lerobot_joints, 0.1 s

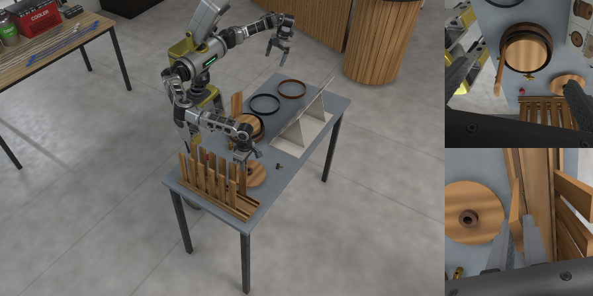R joints 100 38 -110 58 -80 84 12, 575 -336 226, 1 -7 -100, 11 -99 7, 11. L joints 93 71 -64 112 -58 106 124, 336 263 382, -11 -32 -94, 95 -31 0, 110. Torso joints 476. Base. Camera 1235 -1187 1499, -46 51 -73, 77 63 -6
{"right_j1.pos": 99.8, "right_j2.pos": 37.7, "right_j3.pos": -109.6, "right_j4.pos": 57.8, "right_j5.pos": -80.4, "right_j6.pos": 83.7, "right_j7.pos": 12.0, "right_grip.pos": 10, "left_j1.pos": 93.4, "left_j2.pos": 70.9, "left_j3.pos": -63.8, "left_j4.pos": 112.5, "left_j5.pos": -58.2, "left_j6.pos": 106.3, "left_j7.pos": 123.9, "left_grip.pos": 100, "t1.pos": 476.1, "forward.pos": 0.0, "left.pos": 0.0, "turn_left.pos": 0.0}

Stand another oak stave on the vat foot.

{"right_j1.pos": 103.1, "right_j2.pos": 38.8, "right_j3.pos": -108.0, "right_j4.pos": 66.6, "right_j5.pos": -81.0, "right_j6.pos": 85.8, "right_j7.pos": 3.1, "right_grip.pos": 0, "left_j1.pos": 93.4, "left_j2.pos": 70.9, "left_j3.pos": -63.8, "left_j4.pos": 112.5, "left_j5.pos": -58.2, "left_j6.pos": 106.3, "left_j7.pos": 123.9, "left_grip.pos": 100, "t1.pos": 476.1, "forward.pos": -0.2, "left.pos": 0.0, "turn_left.pos": 0.0}
